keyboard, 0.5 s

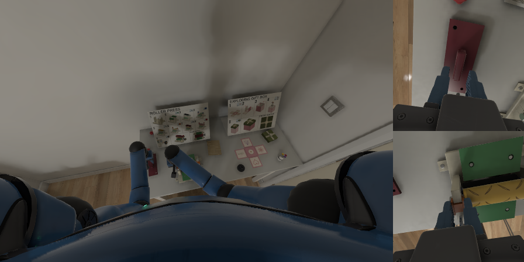R -119 827 254, 0 100 0, 98 0 20, 20. L -321 873 299, 0 100 0, 97 0 25, 30. Base. Camera 941, 0 85 53, 100 0 0

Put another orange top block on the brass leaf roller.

R> f6 x20
